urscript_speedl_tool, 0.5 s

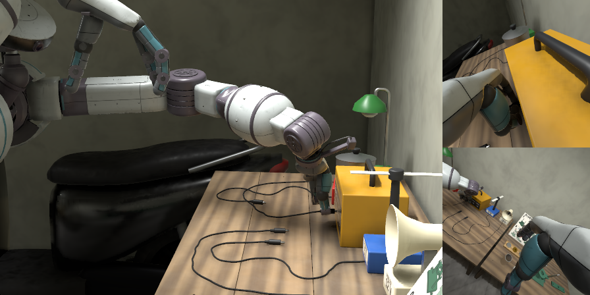R -173 130 1058, 0 100 0, 100 0 1, 119, tips 21 -14 152, 30 130 154, 6 130 155. L 265 523 1558, 17 98 -11, -6 -10 -99, 0, tips 24 -44 133, 27 -71 135, 9 -54 81. Base. Camera 558, 0 22 98, 100 0 0

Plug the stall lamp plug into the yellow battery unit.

speedl(in_tool([0.000, 0.000, 0.000, 0.00, 0.00, 0.00]), a=5) # right
rq_move(0) # right
set_thumb([0.000, 0.000, 0.000]) # right
set_index([0.000, 0.000, 0.000]) # right
set_middle([0.000, 0.000, 0.000]) # right
speedl(in_tool([0.016, 0.004, 0.000, 0.04, 0.01, -0.17]), a=5) # left
rq_move(254) # left
set_thumb([0.003, -0.023, -0.013]) # left
set_index([0.004, 0.021, -0.013]) # left
set_middle([0.000, -0.002, -0.001]) # left
set_base([0.000, 0.000, 0.000])
